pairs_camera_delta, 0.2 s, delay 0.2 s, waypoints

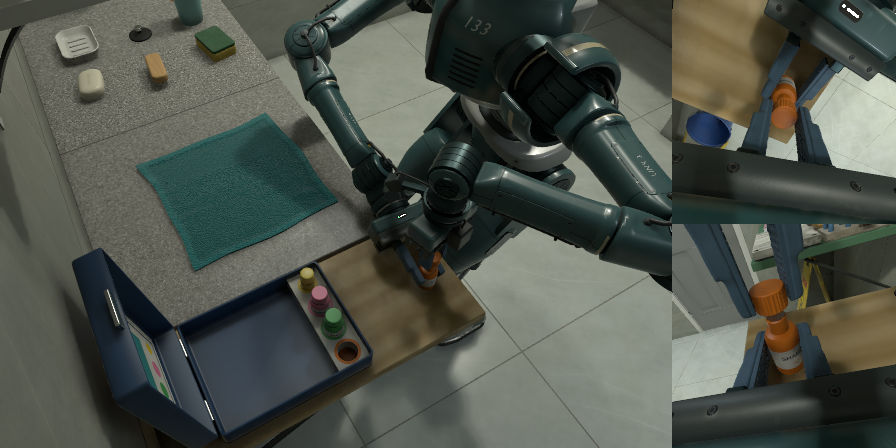R 159 85 928, 44 84 -31, -89 37 -27, 30. L 160 52 883, 0 59 81, 73 -56 40, 25. Base. Camera 837, 0 -59 -81

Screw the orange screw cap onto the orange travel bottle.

R: position x=+0 y=+1 z=+0 rotation rx=+0.3 ry=-0.4 rz=+0.1 grip=-29 | L: position x=+0 y=+2 z=+3 rotation rx=+0.0 ry=+0.2 rz=-0.2 grip=-25 | base forward=+1 left=+0 turn_left=+0.0
